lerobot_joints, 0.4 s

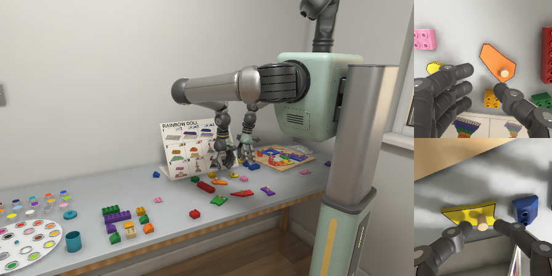R joints 86 41 -123 81 -45 11 -25, 563 -269 35, 1 22 -98, -92 38 7, 24, tips 0 -22 145, 23 102 129, 0 20 146, -23 100 132. L joints 82 15 -104 96 -72 -8 65, 460 11 93, -2 -6 -100, 25 96 -6, 24, tips 0 22 145, 23 -20 146, 0 -20 147, -23 -20 147. Torso joints 783. Base. Camera -341 912 608, 68 -67 -30, -69 -72 3
{"right_j1.pos": 86.3, "right_j2.pos": 41.3, "right_j3.pos": -123.1, "right_j4.pos": 80.7, "right_j5.pos": -45.4, "right_j6.pos": 11.4, "right_j7.pos": -25.1, "right_grip.pos": 19, "right_thumb_x.pos": 0.0, "right_thumb_y.pos": -21.6, "right_thumb_z.pos": 144.8, "right_index_x.pos": 23.0, "right_index_y.pos": 102.1, "right_index_z.pos": 129.3, "right_middle_x.pos": 0.0, "right_middle_y.pos": 19.9, "right_middle_z.pos": 146.4, "right_ring_x.pos": -23.0, "right_ring_y.pos": 100.0, "right_ring_z.pos": 131.5, "left_j1.pos": 81.8, "left_j2.pos": 15.1, "left_j3.pos": -103.8, "left_j4.pos": 96.0, "left_j5.pos": -71.6, "left_j6.pos": -8.2, "left_j7.pos": 65.3, "left_grip.pos": 19, "left_thumb_x.pos": 0.0, "left_thumb_y.pos": 21.6, "left_thumb_z.pos": 145.1, "left_index_x.pos": 23.0, "left_index_y.pos": -19.7, "left_index_z.pos": 146.4, "left_middle_x.pos": 0.0, "left_middle_y.pos": -20.3, "left_middle_z.pos": 146.6, "left_ring_x.pos": -23.0, "left_ring_y.pos": -20.1, "left_ring_z.pos": 146.5, "t1.pos": 782.5, "forward.pos": 0.0, "left.pos": 0.0, "turn_left.pos": 0.0}

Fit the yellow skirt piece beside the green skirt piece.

{"right_j1.pos": 85.6, "right_j2.pos": 40.9, "right_j3.pos": -123.1, "right_j4.pos": 80.0, "right_j5.pos": -44.9, "right_j6.pos": 11.3, "right_j7.pos": -25.3, "right_grip.pos": 18, "right_thumb_x.pos": 0.0, "right_thumb_y.pos": -21.0, "right_thumb_z.pos": 144.8, "right_index_x.pos": 23.0, "right_index_y.pos": 101.4, "right_index_z.pos": 129.8, "right_middle_x.pos": 0.0, "right_middle_y.pos": 19.5, "right_middle_z.pos": 146.3, "right_ring_x.pos": -23.0, "right_ring_y.pos": 102.8, "right_ring_z.pos": 128.8, "left_j1.pos": 81.8, "left_j2.pos": 15.1, "left_j3.pos": -103.8, "left_j4.pos": 96.0, "left_j5.pos": -71.6, "left_j6.pos": -8.2, "left_j7.pos": 65.3, "left_grip.pos": 19, "left_thumb_x.pos": 0.0, "left_thumb_y.pos": 21.2, "left_thumb_z.pos": 145.0, "left_index_x.pos": 23.0, "left_index_y.pos": -19.8, "left_index_z.pos": 146.4, "left_middle_x.pos": 0.0, "left_middle_y.pos": -20.2, "left_middle_z.pos": 146.7, "left_ring_x.pos": -23.0, "left_ring_y.pos": -19.4, "left_ring_z.pos": 146.5, "t1.pos": 782.5, "forward.pos": 0.0, "left.pos": 0.0, "turn_left.pos": 0.0}
